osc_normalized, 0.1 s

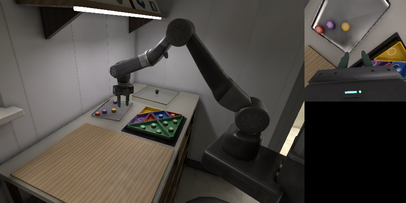R 681 181 92, 6 0 -100, -24 -97 -1, 39. Base. Camera -76 727 548, 63 -66 -42, -71 -71 6

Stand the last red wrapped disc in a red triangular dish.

[0.121, 0.115, -0.005, -0.008, -0.013, 0.099, 0.29, 0.000, 0.000, 0.000]
